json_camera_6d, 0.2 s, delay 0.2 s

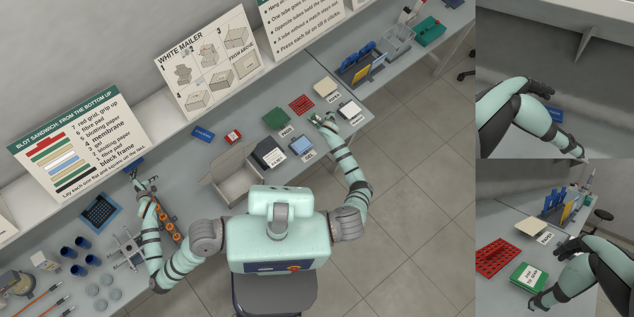R 399 -185 1831, -30 1 95, 74 -62 25, 73, tips 13 -4 104, 18 82 105, 3 82 106. L -404 66 1694, 28 -57 77, 94 33 -10, 81, tips 13 10 103, 18 -89 104, 3 -90 105. Base. Camera 2524, -4 -40 -92
{"right": {"position": [0.399, -0.185, 1.831], "rotation": [-0.595, -0.784, -0.177, 0.745, -0.620, 0.247], "gripper": 0.073, "thumb": [0.013, -0.004, 0.104], "index": [0.018, 0.082, 0.105], "middle": [0.003, 0.082, 0.106]}, "left": {"position": [-0.404, 0.066, 1.694], "rotation": [0.191, -0.751, -0.632, 0.939, 0.327, -0.104], "gripper": 0.081, "thumb": [0.013, 0.010, 0.103], "index": [0.018, -0.089, 0.104], "middle": [0.003, -0.090, 0.105]}, "base": [0.000, 0.000, 0.000]}

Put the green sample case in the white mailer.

{"right": {"position": [0.394, -0.207, 1.887], "rotation": [-0.602, -0.778, -0.179, 0.739, -0.628, 0.244], "gripper": 0.073, "thumb": [0.013, -0.004, 0.104], "index": [0.018, 0.083, 0.105], "middle": [0.003, 0.082, 0.106]}, "left": {"position": [-0.454, 0.040, 1.770], "rotation": [0.394, -0.842, -0.369, 0.865, 0.476, -0.162], "gripper": 0.081, "thumb": [0.013, 0.010, 0.103], "index": [0.018, -0.089, 0.104], "middle": [0.003, -0.089, 0.105]}, "base": [0.000, 0.000, 0.000]}
